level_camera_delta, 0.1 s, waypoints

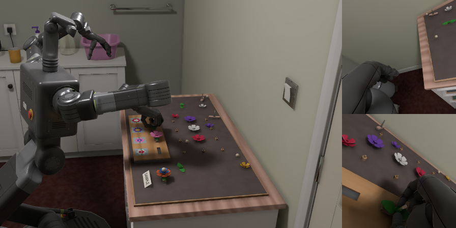R -62 855 1626, 14 99 0, 99 -14 1, 3, tips 18 33 107, 19 58 109, 6 44 67, -10 41 60, -22 40 55. L -369 629 2010, 0 100 0, -84 0 -54, 96, tips 15 12 123, 21 -106 124, 4 -106 125, -13 -107 122, -28 -104 102. Base. Camera 893, 1 43 90, 100 -2 0

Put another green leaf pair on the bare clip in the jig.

R500500500500500500504t500497500i499502500m500500500r500500499l501501499 L500500499500500500500 B500500500
